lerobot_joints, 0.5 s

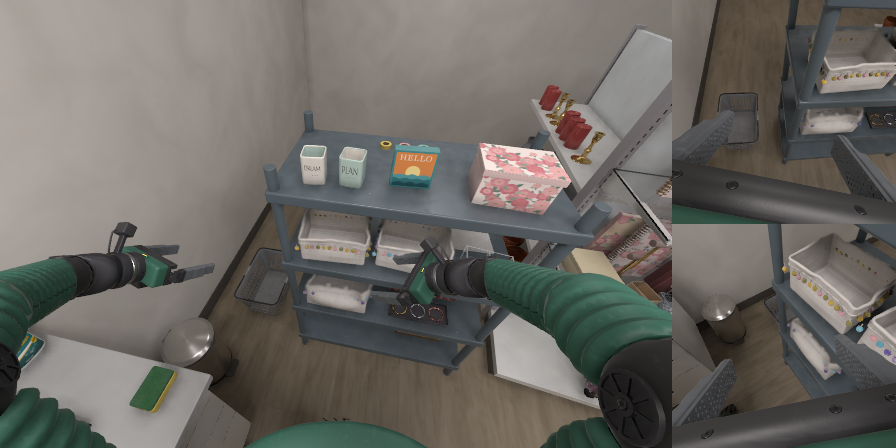R joints 17 8 4 128 68 41 56, 497 -132 359, 47 53 -71, 81 -57 11, 110. L joints 43 15 3 112 62 46 69, 532 375 391, 68 -27 -68, -44 -89 -9, 110. Torso joints 731. Base. Head 0 45. Camera 115 1 931, 71 0 -70, 0 -100 0
{"right_j1.pos": 16.8, "right_j2.pos": 8.3, "right_j3.pos": 3.7, "right_j4.pos": 127.8, "right_j5.pos": 68.2, "right_j6.pos": 41.5, "right_j7.pos": 56.3, "right_grip.pos": 100, "left_j1.pos": 43.0, "left_j2.pos": 15.2, "left_j3.pos": 3.3, "left_j4.pos": 112.4, "left_j5.pos": 62.0, "left_j6.pos": 45.5, "left_j7.pos": 68.5, "left_grip.pos": 100, "t1.pos": 731.2, "forward.pos": 0.0, "left.pos": 0.0, "turn_left.pos": 0.0, "pan.pos": 0.0, "tilt.pos": 44.6}

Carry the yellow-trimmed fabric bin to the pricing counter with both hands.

{"right_j1.pos": 12.7, "right_j2.pos": 8.8, "right_j3.pos": 3.0, "right_j4.pos": 123.8, "right_j5.pos": 65.3, "right_j6.pos": 28.7, "right_j7.pos": 80.0, "right_grip.pos": 100, "left_j1.pos": 30.5, "left_j2.pos": 11.9, "left_j3.pos": 7.1, "left_j4.pos": 115.9, "left_j5.pos": 60.2, "left_j6.pos": 30.0, "left_j7.pos": 87.7, "left_grip.pos": 100, "t1.pos": 731.2, "forward.pos": 0.0, "left.pos": -0.1, "turn_left.pos": 0.0, "pan.pos": 0.1, "tilt.pos": 44.7}
